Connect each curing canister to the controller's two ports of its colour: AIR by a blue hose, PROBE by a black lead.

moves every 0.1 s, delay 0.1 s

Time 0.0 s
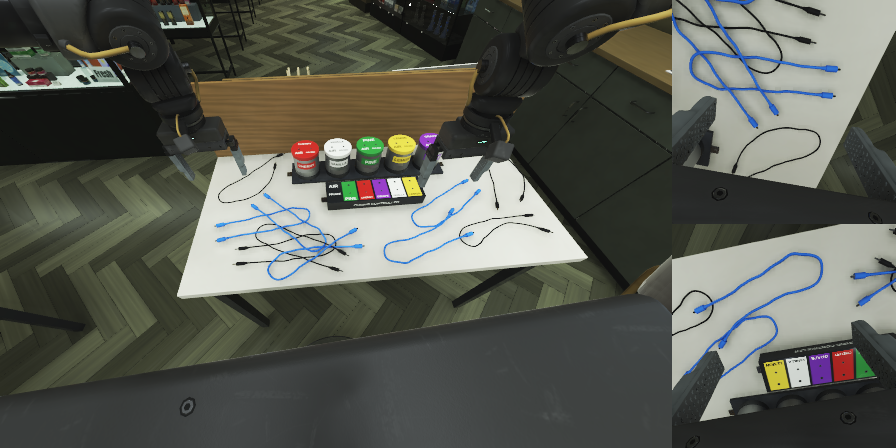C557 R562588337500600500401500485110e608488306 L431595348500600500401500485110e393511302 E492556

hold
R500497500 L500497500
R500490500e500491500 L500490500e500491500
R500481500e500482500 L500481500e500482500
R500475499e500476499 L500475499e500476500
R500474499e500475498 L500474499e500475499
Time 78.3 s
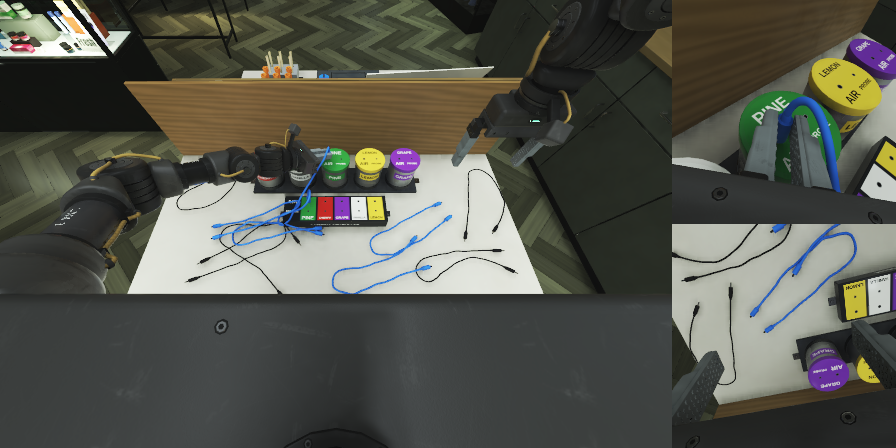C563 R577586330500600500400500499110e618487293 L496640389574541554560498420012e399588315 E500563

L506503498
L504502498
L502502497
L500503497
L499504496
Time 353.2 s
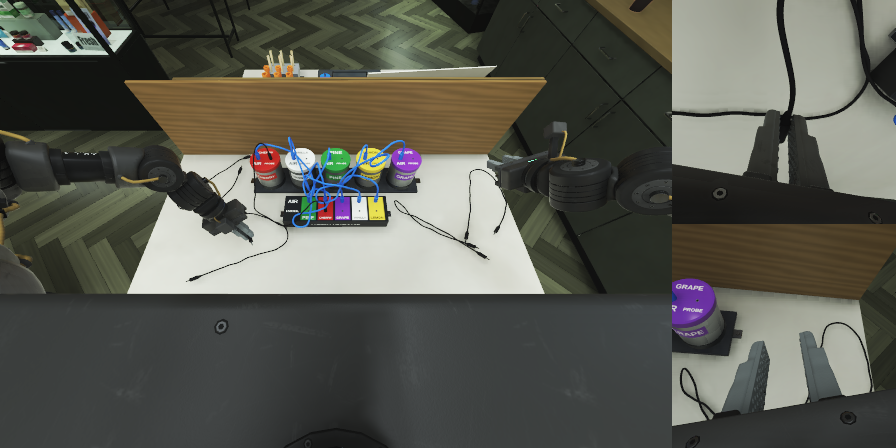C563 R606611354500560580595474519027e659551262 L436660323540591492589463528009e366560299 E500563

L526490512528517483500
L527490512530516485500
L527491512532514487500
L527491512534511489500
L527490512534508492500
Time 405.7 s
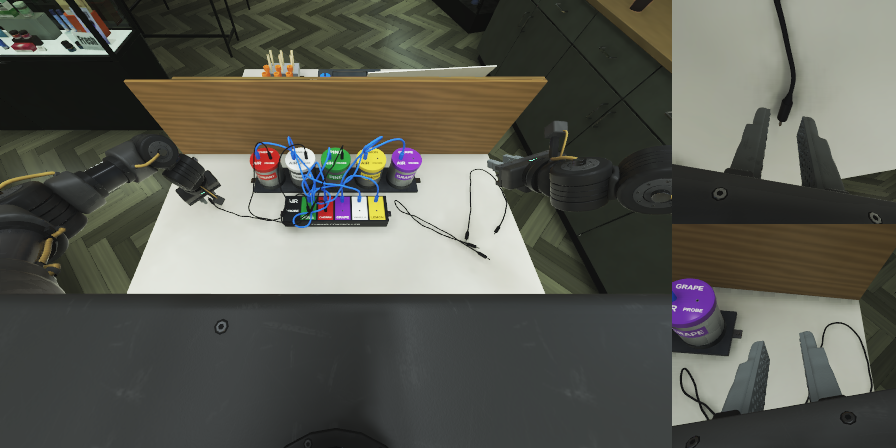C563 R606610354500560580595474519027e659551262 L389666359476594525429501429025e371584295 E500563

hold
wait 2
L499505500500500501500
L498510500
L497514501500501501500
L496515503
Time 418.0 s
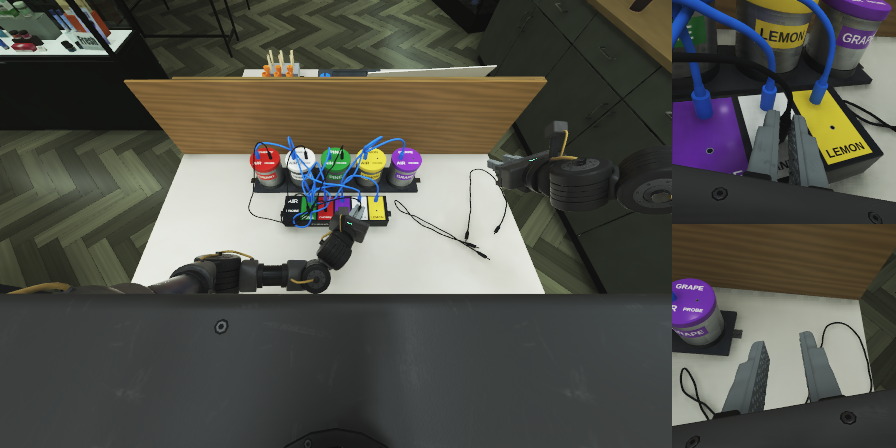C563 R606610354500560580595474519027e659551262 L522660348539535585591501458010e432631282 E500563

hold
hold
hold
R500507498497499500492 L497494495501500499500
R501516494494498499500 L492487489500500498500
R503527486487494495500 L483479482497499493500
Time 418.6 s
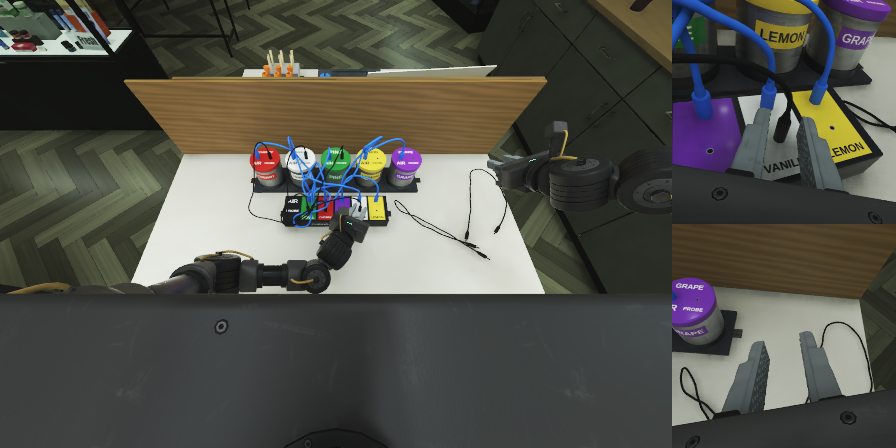C563 R606612353499562579595475521023e659551263 L521658346539534586591500458024e430631281 E500563

R505534479482490492500 L473474479494499488500
R508538472477488489500 L462471481491500482500
R509541467475486488500 L454470486489501479500
R509540465474486488500 L449472492488500478500e428473504
R510540463473486488500 L447474496487500479500
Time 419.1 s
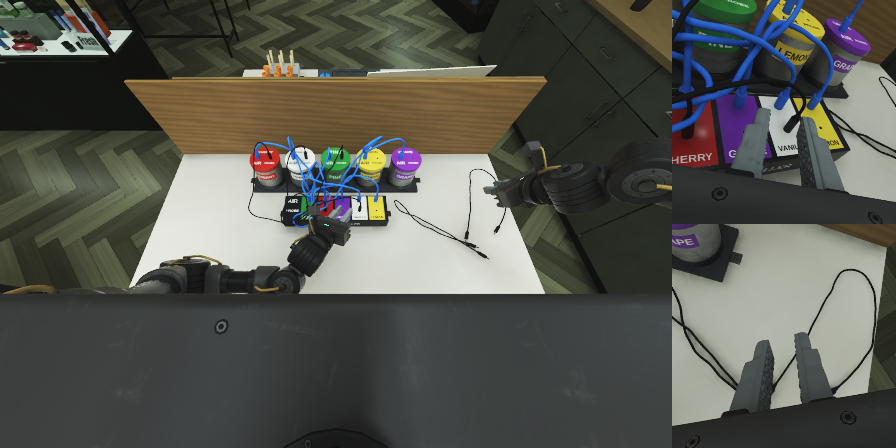C563 R610630341499585552583472548019e657551269 L504645338548534581587471461024e403626279 E500563

R510539463473487489500 L447476500487499481500
R511539463473487489500e488504532 L445477502487497483500
R511540463473488490500e485508534 L444478503487495485500
R511539464474490492500e482511534 L443479505487494487500
R509541468478492494500 L441480507486492488500
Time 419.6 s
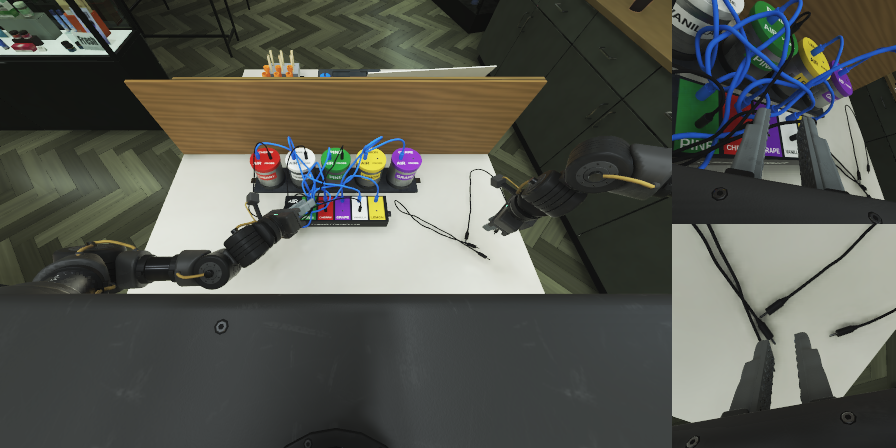C563 R615650322509599509565487575019e650555284 L476633337555536576575438475024e371602278 E500563

R508538476483494496500 L441480508486491488500
R506530484490497497500 L441481508487489490500
R504520492 L440481509488487491500e466445479
R502509497 L440481509489485492500e472448478
R501503500500500500500 L439482510489483493500e477452476
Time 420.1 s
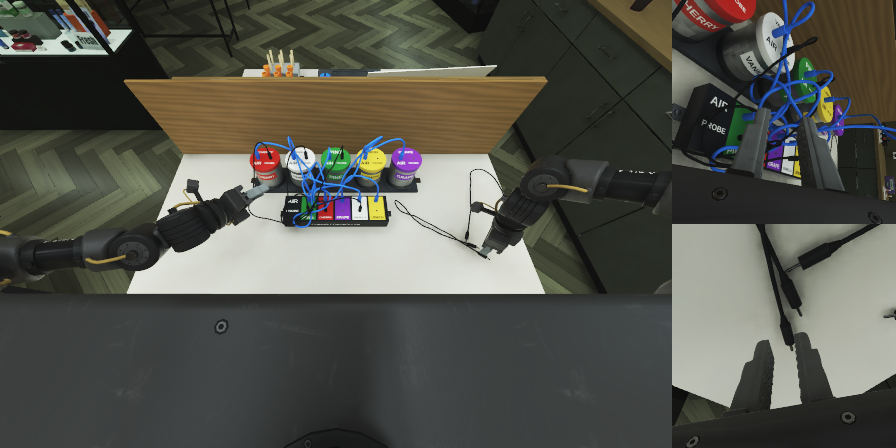C563 R619666313515598489559500580019e646561290 L446623341547543577564423504024e351573269 E500563

L439483512489481495500e481459474
L440484513490480496500
L439484514491478497500
L441484514492477499500
L445485514494477501500
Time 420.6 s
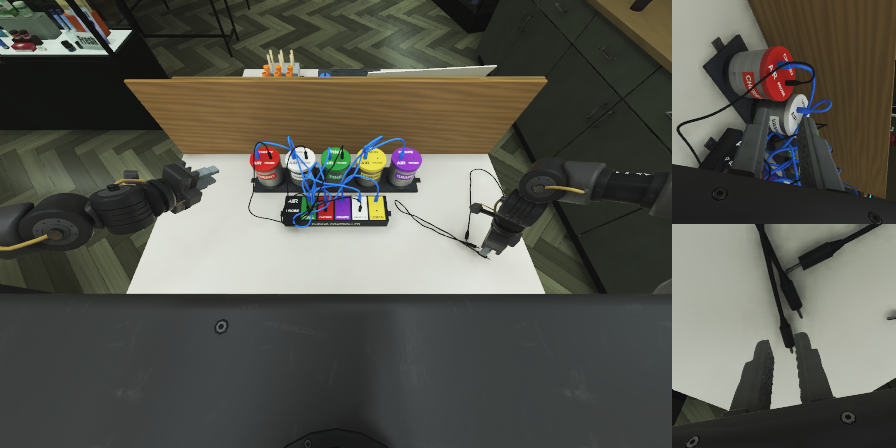C563 R619666313515598489559500580019e646561290 L415614347524554581550422537024e345556257 E500563

L452488512495480503500
R500500500 L466493509497486503500
L479496506498492503500
L492499503
hold
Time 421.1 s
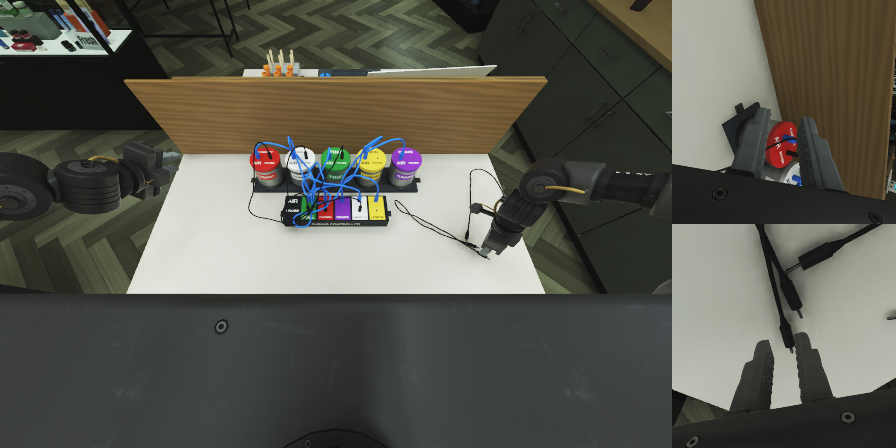C563 R619666313515598489559500580019e646561290 L396610352500559581541426554024e344553257 E500563

hold
L500500500
hold
R500501500
R500503499
R500505499
R501506499500500501500
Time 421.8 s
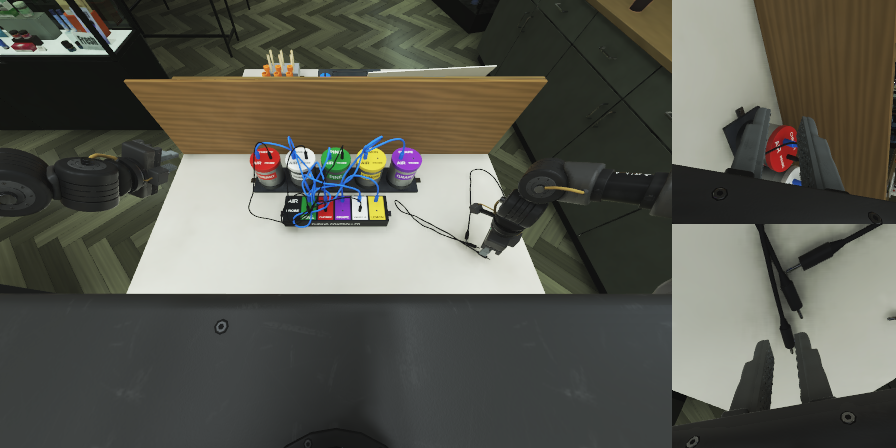C563 R619667313515598489559500580019e646562290 L396610352500559581541426554024e344553257 E500563

R501506500
R501506499
R501506499501500500500
R501506499
R501506499
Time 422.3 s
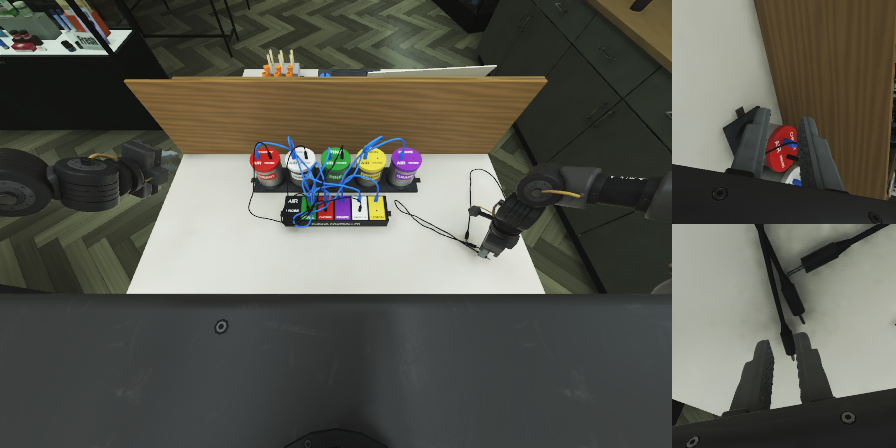C563 R619670312514598490559500580019e646563290 L396610352500559581541427554024e344553257 E500563

R501506500
R501506500
R501506499
R501506498
R501505499
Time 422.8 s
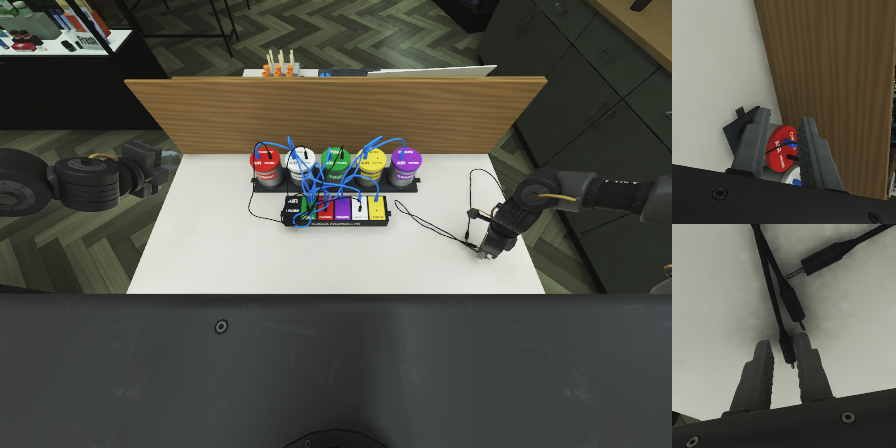C563 R620673312514598490560500580019e645565290 L396610352500559580541427554024e344553257 E500563

R500504500
hold
R500501500
hold
hold
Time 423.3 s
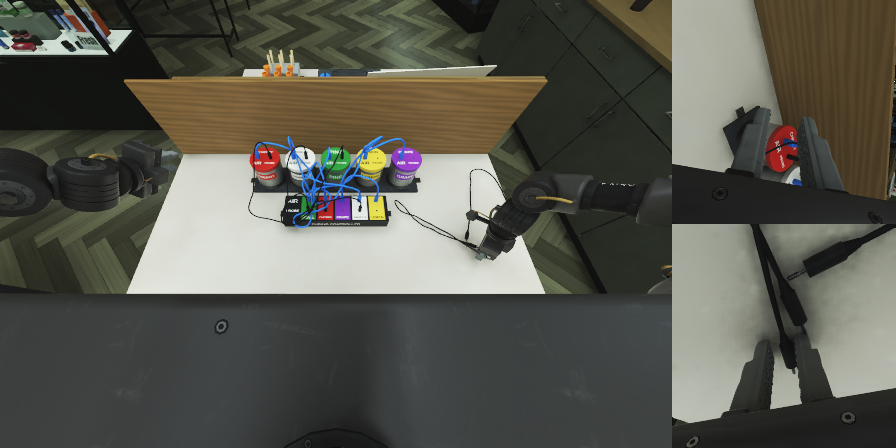C563 R620674312514598490559500580019e645566290 L396610352500559581541427554024e344553257 E500563

hold
hold
R500500500500500500480
hold
hold
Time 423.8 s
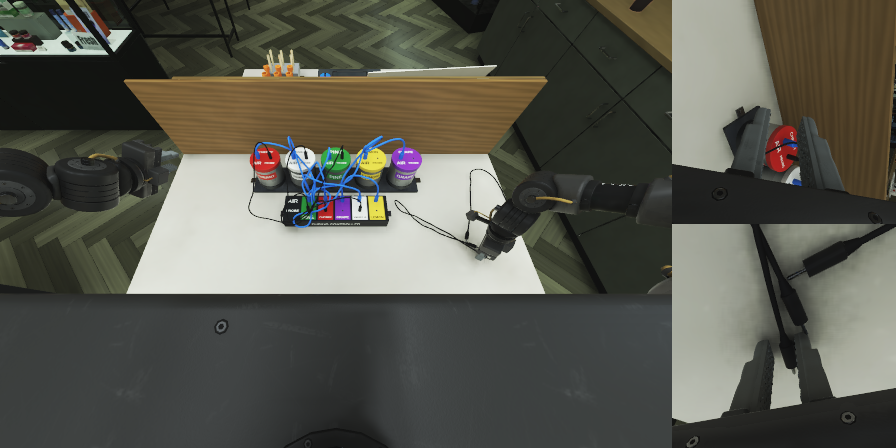C563 R620674312514598490560500580017e645566290 L396610352500559581541427554024e344553257 E500563

hold
hold
hold
R499492500
R496482500
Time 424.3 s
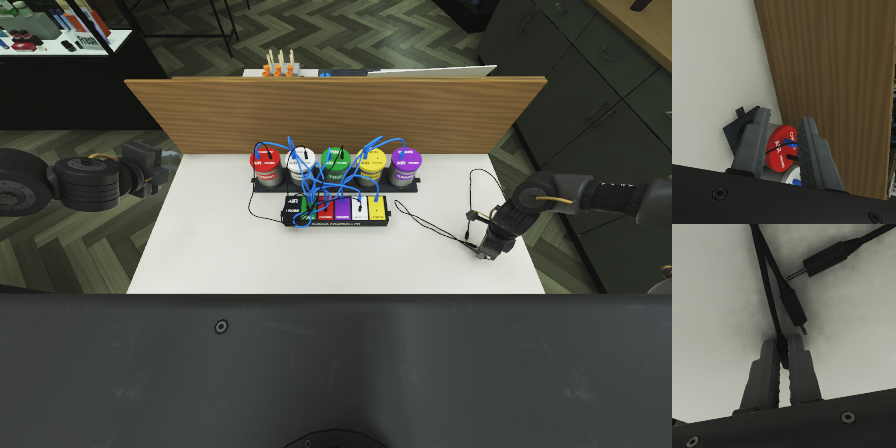C563 R620674312514598490559500580009e645565290 L396610352500559581541427554024e344553257 E500563

R487472501501499502500
R475467501502498505500 L500500499
R461470504506497511500
R451476506510496518500e511489484
R447483508513496523500
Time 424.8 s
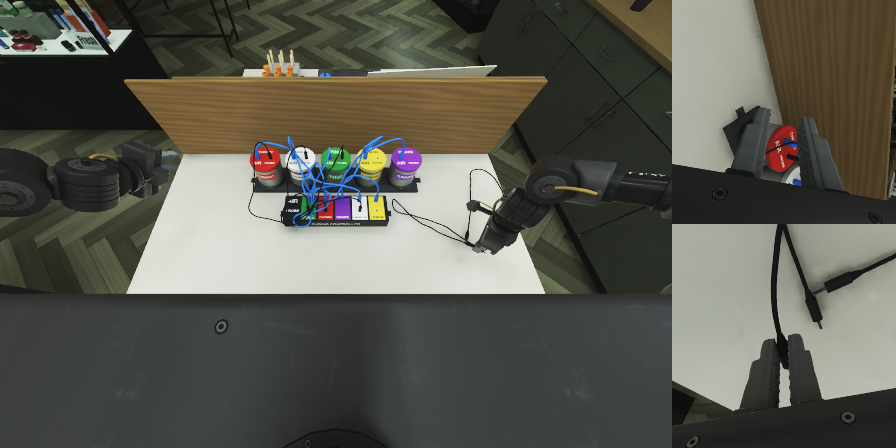C563 R605659313500600498556501583009e649559286 L396610352500559581541426554024e344553257 E500563

R446487511515498527500
R446489513515500528500
R446490515515502528500
R446490517515505528500
R446489517515507527500
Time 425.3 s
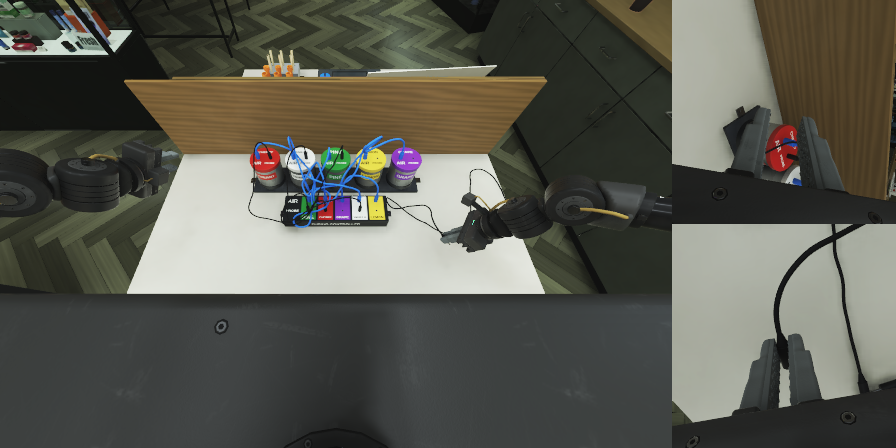C563 R577654320456587522555506583009e654563275 L396610352500559581541427554024e344553257 E500563

R447489518515509526500e497522495
R447490519514511524500e492528503
R448491519514513522500e486537508
R448491519514515519500
R447492519514517516500
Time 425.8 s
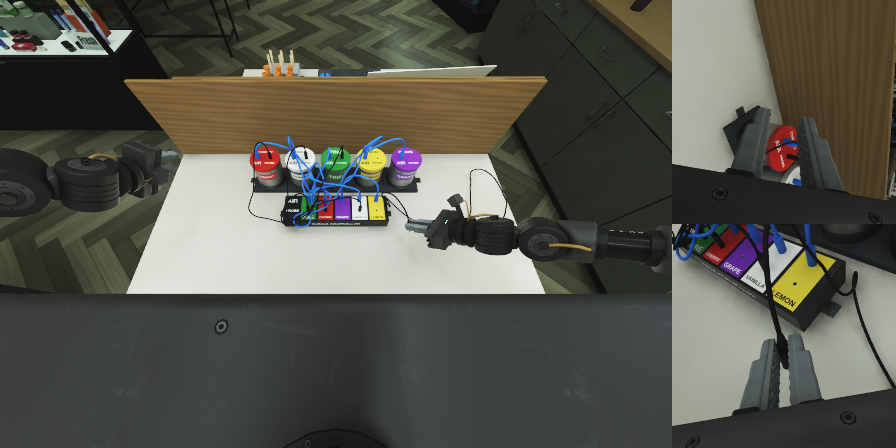C563 R550648329435556551567511574009e649578276 L396610352500559580541427554024e344553257 E500563

R446493520514517513500
R448497519514517509500
R448500519514518506500
R448505519514517503500e427573499
R450509519513516500500e422563497
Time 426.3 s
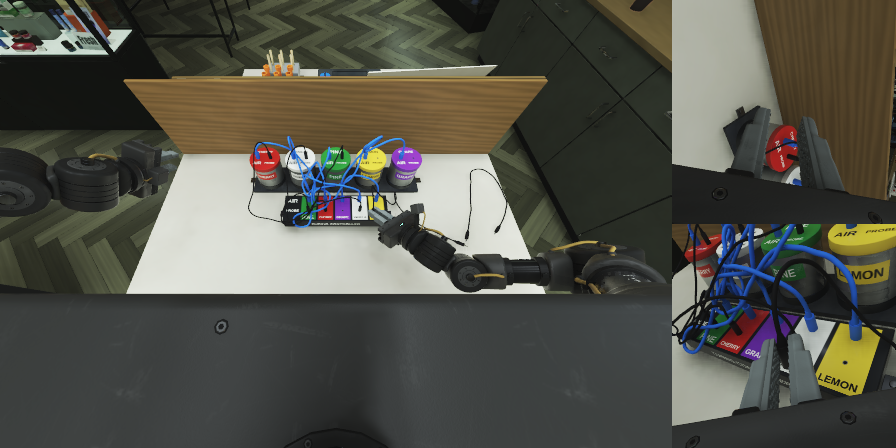C563 R523646339446531578583508554009e622612279 L396610352500559581541427554024e344553257 E500563

R456513520511512498500e428547499
R464516521508509498500
R476515518505505498500
R487511513
R496506506
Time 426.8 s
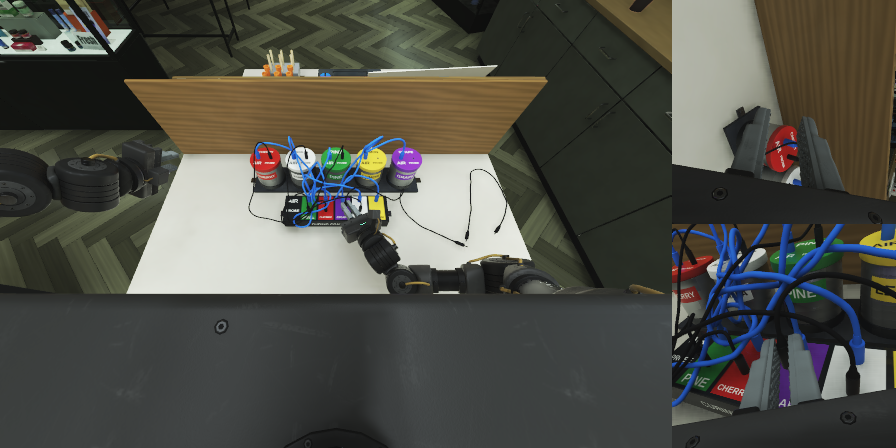C563 R508653348458521588590500543009e598627280 L396610352500559580541426554024e345553257 E500563

R499502502500500500500
hold
hold
hold
R499501500
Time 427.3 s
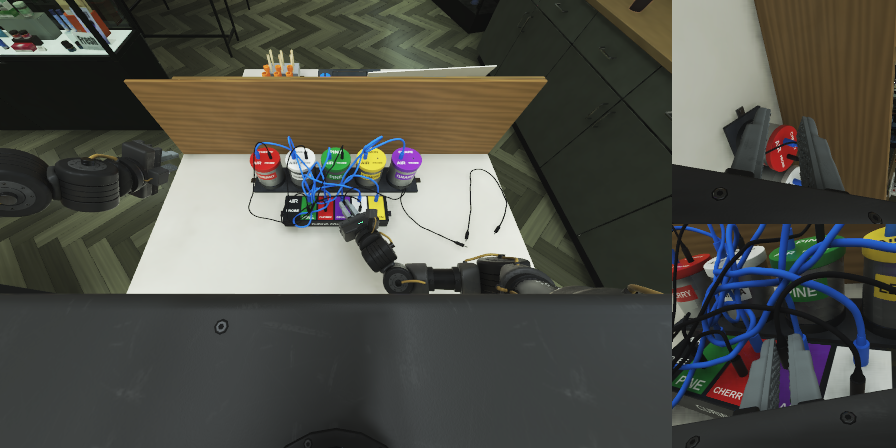C563 R507653348458521588590500543009e597627280 L396610352500559581541426554024e344553257 E500563

R499502500
R498503500
R498503499500500499500
R499505499
R500506500
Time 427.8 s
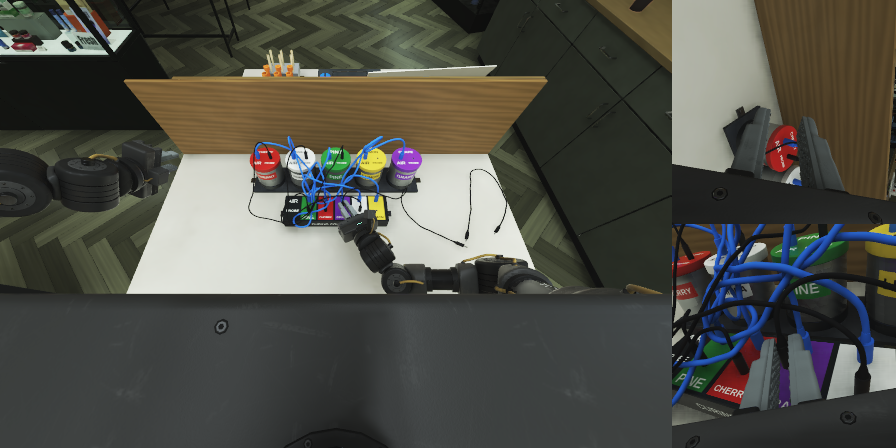C563 R506655348458522588590499543009e596627280 L396610352500559581541427554024e344553257 E500563

R501507500
R501506500
R500506500
R500506500
hold
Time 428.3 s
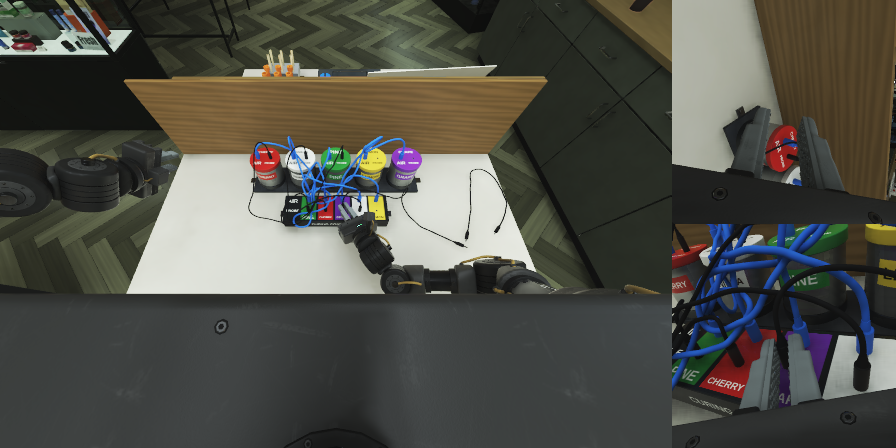C563 R507658349458521588590499543009e595628279 L396610352500559581541426554024e344553257 E500563

R500504500499500500500
hold
hold
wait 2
R500505500
R500506500498500499500
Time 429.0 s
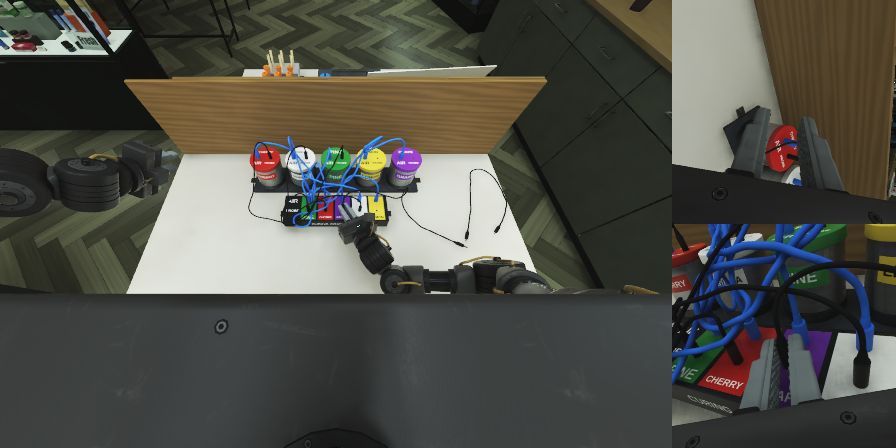C563 R507658349458521588590499543009e595628279 L396610352500559581541426554024e344553258 E500563

R500507500
R500508500
R500510499
R500511500
R500512500497500498500
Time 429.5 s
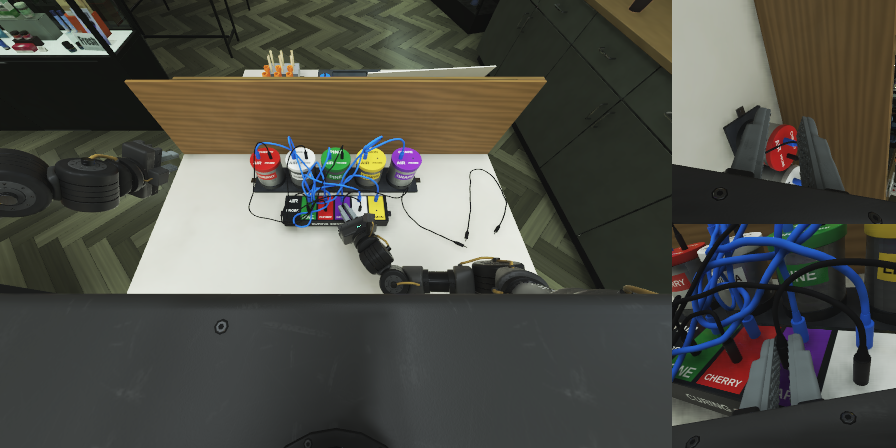C563 R507659349458521589590499543009e594629279 L396610352500559581541426554024e344553258 E500563

R499513500
R500513500
R500513500496499499500
R500515500
R500516500
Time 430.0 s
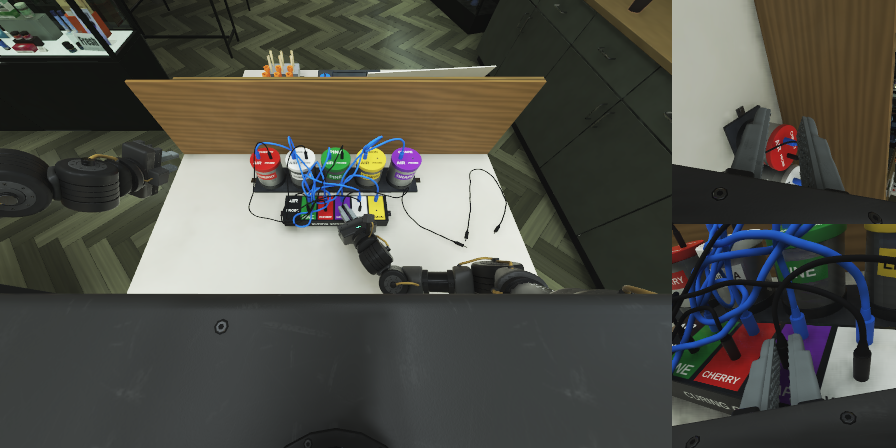C563 R507660350458521588590500543009e594629280 L396609352500559581541426554024e344553258 E500563

R500518500496500497500
R500520500
R500502503500500500500
hold
R500502503499500500500
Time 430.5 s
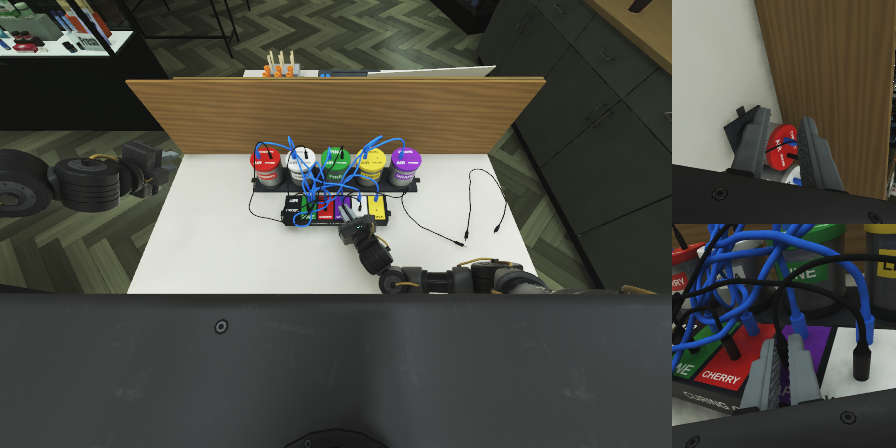C563 R507660349458520589590500543009e595629278 L396610352500559581541426554024e344553258 E500563

hold
hold
hold
hold
R500500503
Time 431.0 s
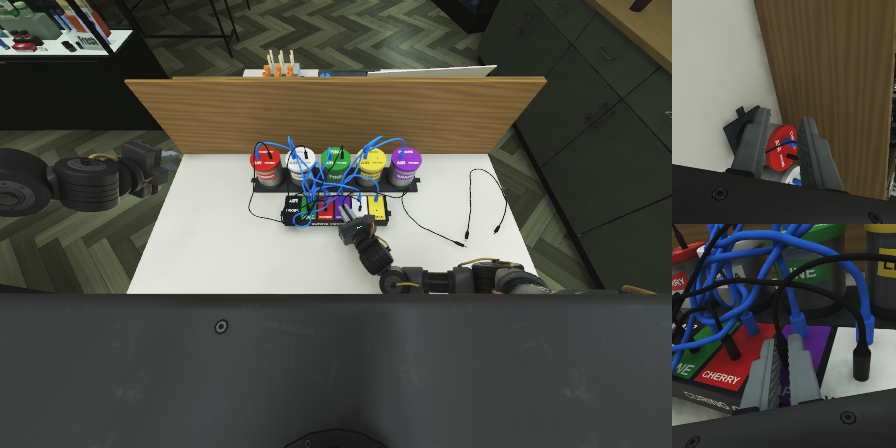C563 R507660349458520588590500543009e595629278 L396609352500559581541426554024e344553258 E500563

R500499503
R500498503
hold
hold
R500500500500500500500
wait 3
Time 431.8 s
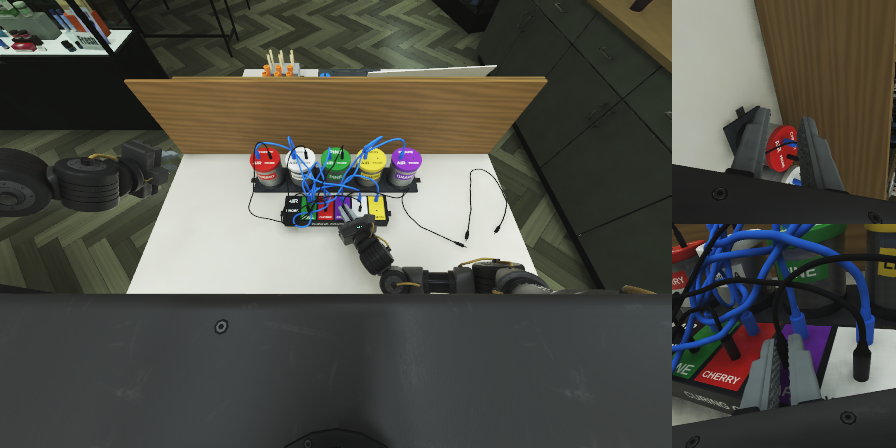C563 R507660348458521588590500543009e595629278 L396610352500559581541426554024e344553257 E500563

R500500500500500500515
hold
hold
hold
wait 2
R503495494
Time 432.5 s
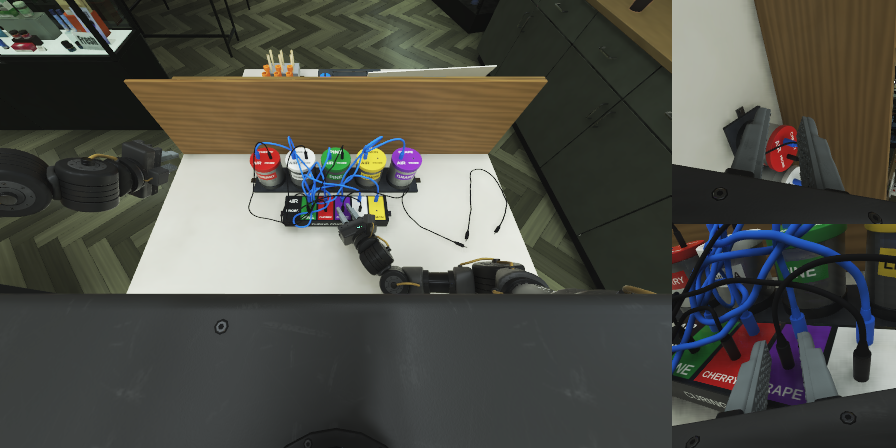C563 R507660348458521588590500543024e595629278 L396610352500559581541427554024e344553257 E500563

R507490487
R514485477498498501500
R520481469495494502500
R529482468491487501500
R536486472488481499500
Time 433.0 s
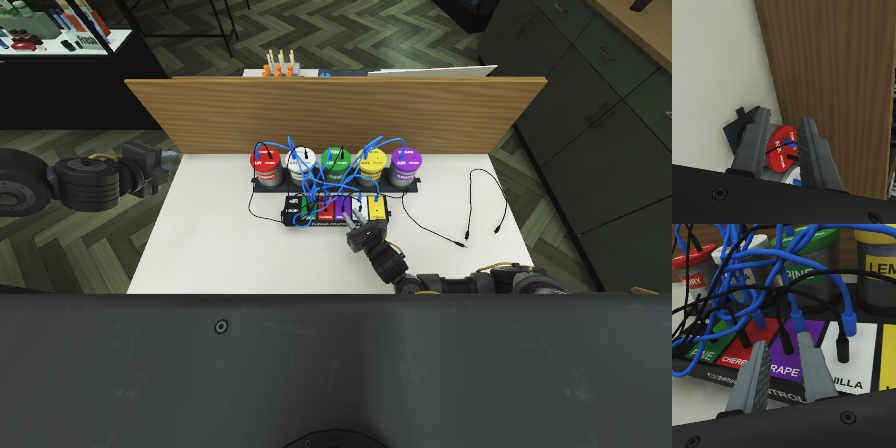C563 R515652337450526583586504551024e610623275 L396610352500559581541426554024e345553257 E500563

R542492479487479494500e574433518
R544497484488479489500
R545501488489480485500
R548503490489482483500
R551505491490484480500
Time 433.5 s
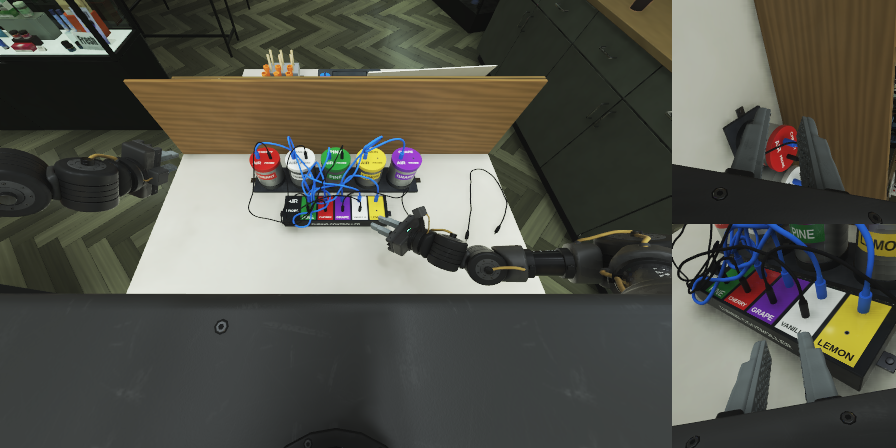C563 R537650328434552555565502576024e641590281 L396610352500559581541426554024e344553257 E500563

R554507492490486477500
R555507494490487475500
R554507495490490474500e509458510
R554508496489492473500
R555508497487494472500
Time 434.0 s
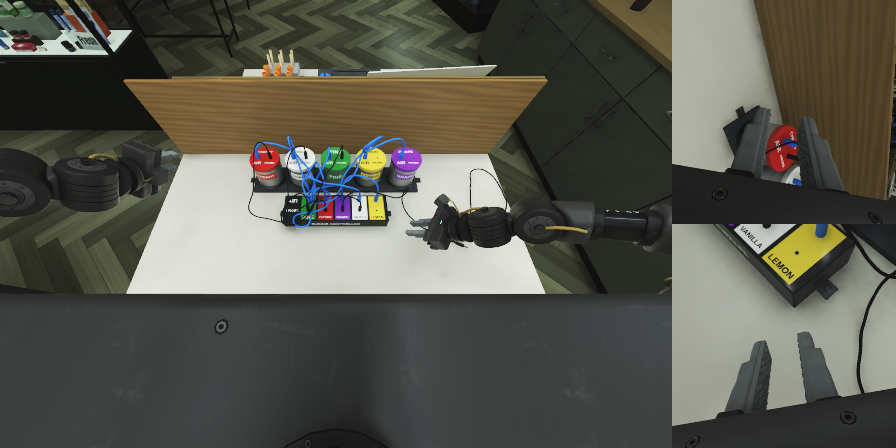C563 R563654325454583532547492588024e648567284 L396609352500559581541427554024e344553257 E500563

R557508498485497471500
R556508497484499471500
R555509498483501471500e476483539
R553510499482503472500e471488541
R548513499483505475500e469495538
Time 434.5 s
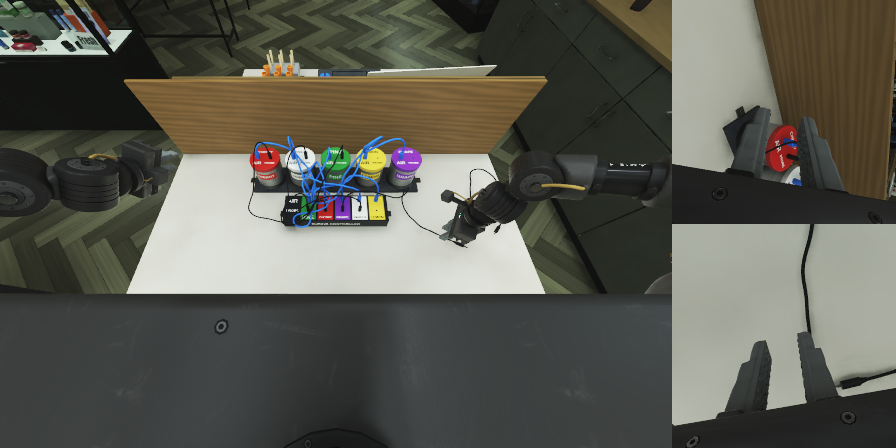C563 R590659323498600506543496590024e640558299 L396610352500559581541426554024e344553257 E500563

R540516499486505480500
R527517499490504487500
R514515499495502493500
R506509500
R502503500
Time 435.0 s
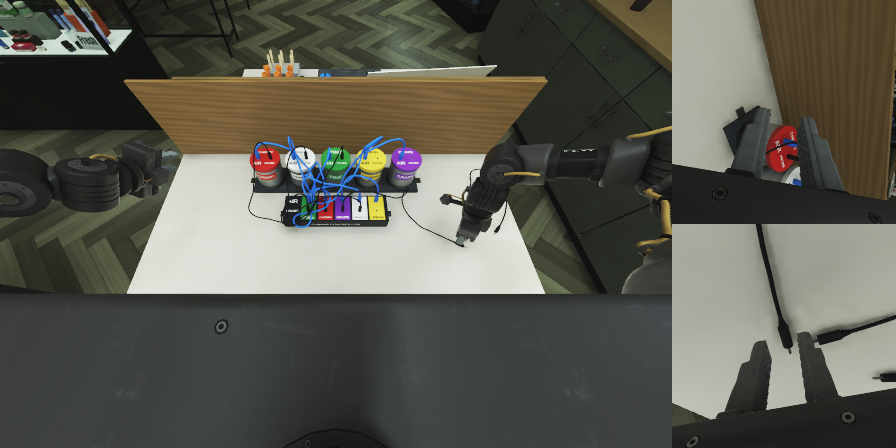C563 R602666323518598491547500588024e632561307 L396610352500559580541427554024e344553257 E500563

hold
hold
R501505499
R502510499
R503515498
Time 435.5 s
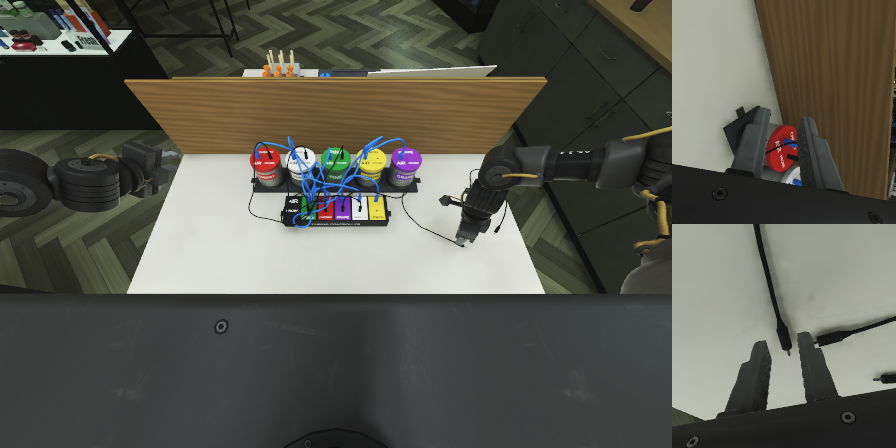C563 R603668322518598491547500588024e632562307 L396610352500559581541427554024e344553257 E500563

R503516499
R503514498
R501510499
R501506500
R500504500
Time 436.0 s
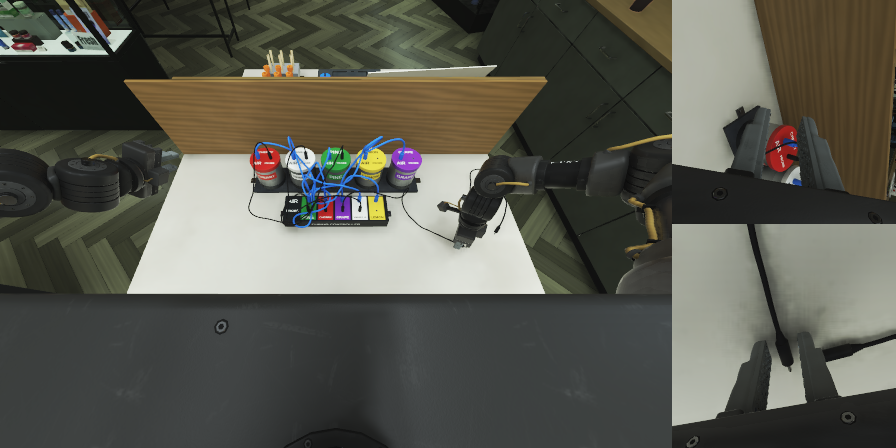C563 R604674322518598491547500588024e631566307 L396610352500559581541427554024e344553257 E500563

hold
hold
hold
R500500500500500500476
hold
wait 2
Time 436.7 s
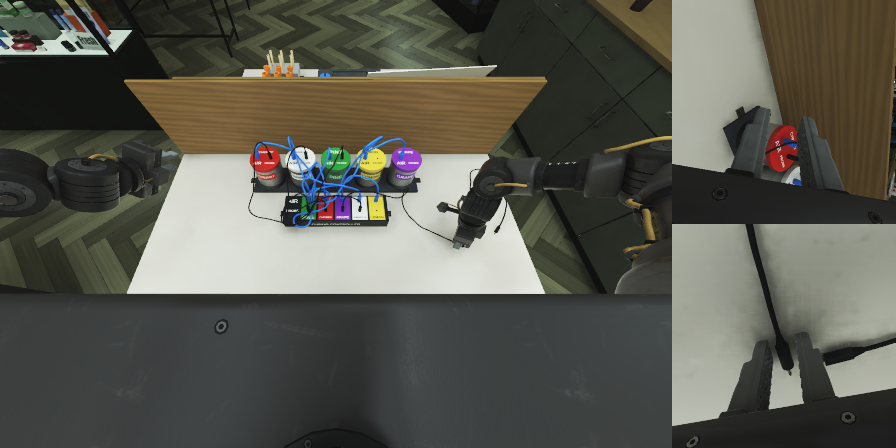C563 R604674322518598491547500588010e631566307 L396610352500559581541427554024e344553257 E500563

hold
hold
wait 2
R500491502
R499482505500501500500
R496471517502502503500
